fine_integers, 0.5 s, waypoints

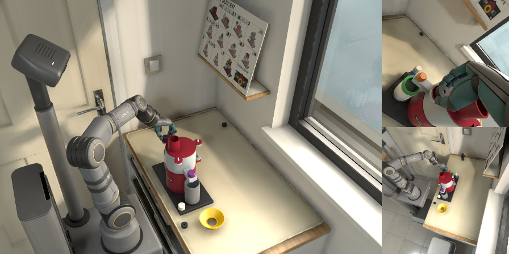R 338 240 234, 0 0 -100, 100 -7 0, 18, tips 9 24 104, 18 53 105, 3 55 105. Base. Camera -70 -818 1177, 35 70 -62, 90 -45 0
33832,24046,23410,23006,21390,36,1755,930,2364,10378,1761,5274,10452,335,5484,10479,0,0,0

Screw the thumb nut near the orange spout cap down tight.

33897,23871,23378,24451,19652,41,0,2234,5066,9278,1659,3777,9954,368,4636,10163,4,-17,0
